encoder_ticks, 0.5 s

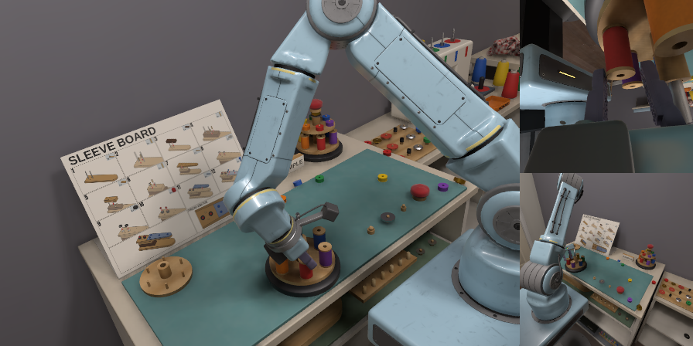R joints -18 42 39 124 -59 70 -6, 317 221 90, -12 -45 -88, 97 -26 0, 33. Torso joints 505. Camera -135 595 645, 72 -47 -51, -60 -79 -12
1847,2521,2494,3458,1373,2839,1976,33,505

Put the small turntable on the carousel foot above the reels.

1868,2470,2514,3369,1431,2927,1893,38,505
